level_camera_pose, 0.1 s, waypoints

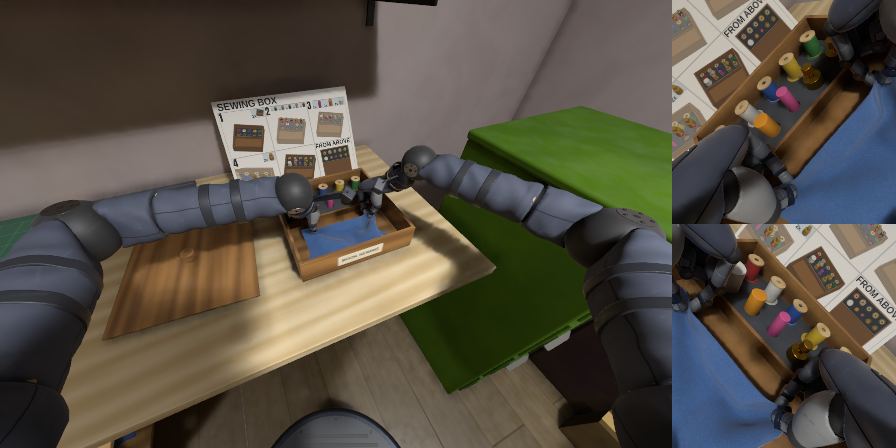R 92 463 506, -3 100 -6, -64 2 77, 0, tips 14 42 123, 17 55 124, 6 45 63, -10 43 56, -22 42 51. L -60 463 443, 5 100 -3, 7 -3 -100, 0, tips 15 -42 123, 16 -56 124, 7 -45 62, -10 -43 56, -22 -42 51. Base. Head 0 45. Camera 1304, 0 71 71, 100 0 0
R523616377497600494436502577000t500500500i500500500m500500500r500500500l500500500 L485616361505600497507497400000t500500500i500500500m500500500r500500500l500500500 B500500500 E500500

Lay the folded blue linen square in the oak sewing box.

R522618379497600495435502576000t503514494i503485493m500500501l501500501 L484618363505600497508497400000t502487495i503516493r500501501l500500501 E501500
